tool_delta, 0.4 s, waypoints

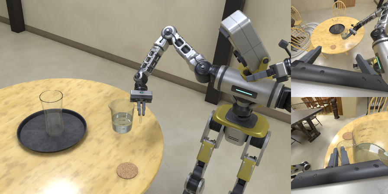R 46 938 1257, 6 43 -90, -100 -3 -8, 10. L 438 553 1003, -79 55 29, 52 33 79, 110. Camera 1852, 4 55 83, 100 -7 0

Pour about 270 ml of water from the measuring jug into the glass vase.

R549565538469500511490 L500500499
